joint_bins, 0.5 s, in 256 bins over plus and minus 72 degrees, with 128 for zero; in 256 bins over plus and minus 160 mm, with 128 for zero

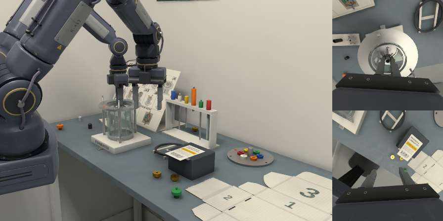R joints -8 36 16 98 -33 60 -9, 462 -93 1003, 0 0 -100, 77 -64 0, 65. L joints -6 38 -9 97 -20 47 5, 490 224 938, 0 0 -100, -13 -99 0, 15. Torso joints 567. Base. Camera -10 -1057 1290, 47 84 -27, 87 -49 0

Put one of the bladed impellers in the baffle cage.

128 128 128 128 128 128 128 150 128 129 128 128 128 127 128 0 128 128 128 128
